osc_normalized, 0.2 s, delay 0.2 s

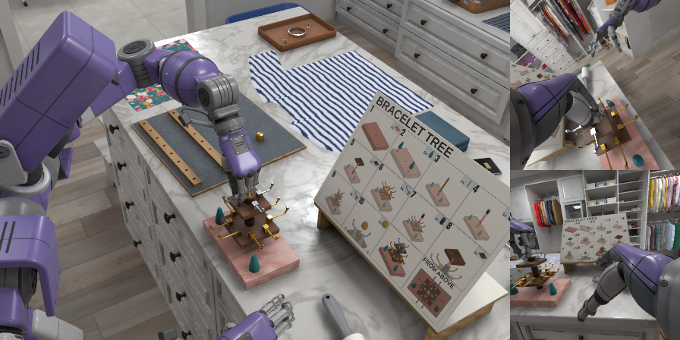R 474 -220 1041, 20 74 -64, 91 11 41, 96, tips 15 -12 123, 21 106 124, 4 106 125, -13 107 122. L 484 64 1085, 0 -2 -100, -38 93 -1, 0, tips 16 -36 124, 16 -59 125, 7 -45 63, -10 -43 56. Base. Camera 388 -826 1904, 11 76 -64, 99 -15 0

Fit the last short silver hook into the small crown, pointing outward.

[0.000, 0.000, 0.000, 0.000, 0.000, 0.000, -1.00, 0.000, 0.000, 0.000, 0.000, 0.000, 0.000, 0.000, 0.000, 0.000, 0.000, 0.000, 0.000, 0.003, -0.001, -0.018, 0.000, 0.000, 0.000, 1.00, 0.000, 0.000, 0.000, 0.000, 0.000, 0.000, 0.000, 0.000, 0.000, 0.000, 0.000, 0.000, 0.000, 0.000, 0.000]
